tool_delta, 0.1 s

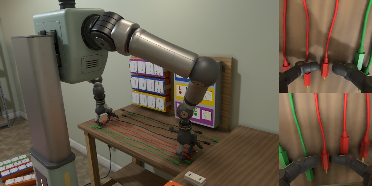R 187 618 995, 3 100 3, 70 -4 71, 20, tips 0 -20 129, 23 100 131, 0 18 130, -23 100 131. L -271 619 1443, 5 100 6, -69 8 -72, 20, tips 0 20 129, 23 -103 129, 0 -18 131, -23 -103 129. Base. Camera 626, -2 28 96, 100 6 0

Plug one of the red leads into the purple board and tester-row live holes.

R501500504500500500501t500500500i500503497m500500500r500503497 L500500504500500500501t500500500i500500500m500500500r500501500 B500500500
